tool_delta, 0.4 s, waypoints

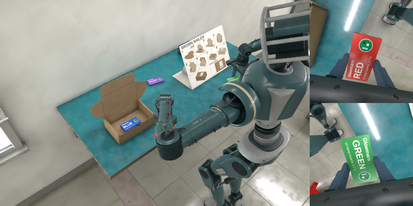R 509 999 1190, 1 100 0, -39 1 92, 55. L 49 1000 785, 1 100 -1, 80 -1 -61, 55. Base. Camera 1128, 0 71 70, 100 0 0

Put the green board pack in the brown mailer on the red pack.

R500500500500500500492 L500500500500500500492 B498569501
